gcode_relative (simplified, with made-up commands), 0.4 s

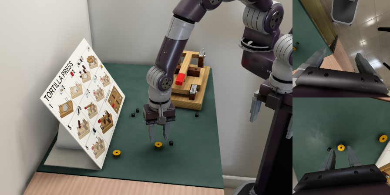R 469 -293 911, 0 0 -100, 83 -56 0, 39. L 350 14 1056, 0 0 -100, 0 100 0, 94. Base. Camera 1078 224 1602, -60 -57 -56, -68 73 -1

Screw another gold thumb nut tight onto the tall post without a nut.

T1 G91 G1 X0.2 Y0.0 Z-2.7
